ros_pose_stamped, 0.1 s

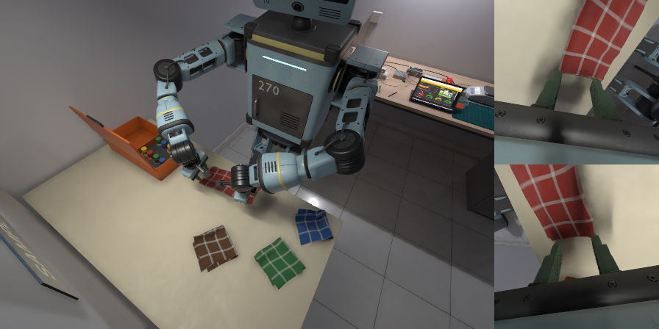R 416 -153 83, -37 -4 -93, 93 6 -37, 44. L 392 57 82, -38 -10 -92, -88 -27 39, 43. Base. Camera 850 306 831, -58 -33 -74, -54 84 6
right_pose: {position: {x: 0.4162, y: -0.1526, z: 0.0830}, orientation: {x: -0.672, y: -0.717, z: 0.141, w: 0.124}}
right_gripper: {position: 0.0438}
left_pose: {position: {x: 0.3919, y: 0.0565, z: 0.0820}, orientation: {x: 0.787, y: -0.583, z: -0.125, w: 0.157}}
left_gripper: {position: 0.0431}
base: {forward: 0.0000, left: 0.0000, turn_left: 0.000}

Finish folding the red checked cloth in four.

right_pose: {position: {x: 0.3976, y: -0.1569, z: 0.0974}, orientation: {x: -0.713, y: -0.687, z: 0.095, w: 0.102}}
right_gripper: {position: 0.0508}
left_pose: {position: {x: 0.3927, y: 0.0535, z: 0.0943}, orientation: {x: 0.825, y: -0.541, z: -0.096, w: 0.130}}
left_gripper: {position: 0.0481}
base: {forward: 0.0001, left: 0.0001, turn_left: 0.000}
